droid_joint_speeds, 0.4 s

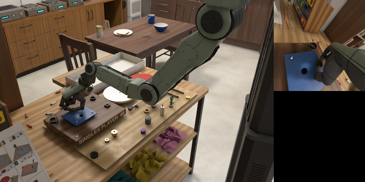R joints 18 29 67 24 -67 -42, 731 -118 77, 0 0 -100, 94 34 0, 11, tips 23 35 128, 24 76 131, 8 54 76, -13 52 68. Torso joints 734. Base. Camera 56 831 869, 28 -81 -52, -94 -33 0

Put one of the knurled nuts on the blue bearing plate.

[0.15, -0.17, 0.45, 0.00, -0.28, 0.04, 0.83, 0.000, -0.014, 0.002, -0.003, 0.023, -0.002, 0.000, -0.003, 0.021, 0.000, -0.008, 0.020, 0.000, 0.000, 0.000, 0.000]
